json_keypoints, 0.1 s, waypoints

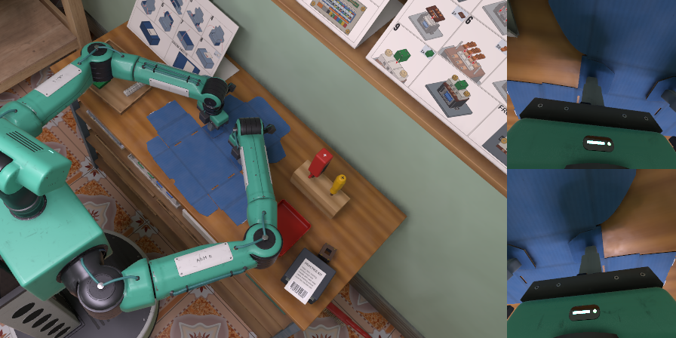R 665 -97 18, 0 0 -100, 1 -100 0, 0. L 665 66 19, 1 0 -100, 0 -100 0, 0. Base. Camera 79 -548 1446, 37 25 -89, 75 -65 13
{"right": {"points": [665.0, -97.4, 138.4, 664.7, -87.1, 18.5, 664.8, -107.1, 18.4]}, "left": {"points": [664.0, 66.9, 138.6, 664.6, 56.4, 18.6, 664.5, 76.4, 18.5]}, "base": [0.0, 0.0, 0.000]}

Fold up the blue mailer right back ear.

{"right": {"points": [667.0, -102.7, 155.6, 666.8, -92.7, 35.6, 666.8, -112.9, 35.6]}, "left": {"points": [664.9, 72.1, 156.9, 665.4, 61.6, 37.0, 665.4, 81.7, 36.9]}, "base": [-0.2, -0.1, 0.000]}
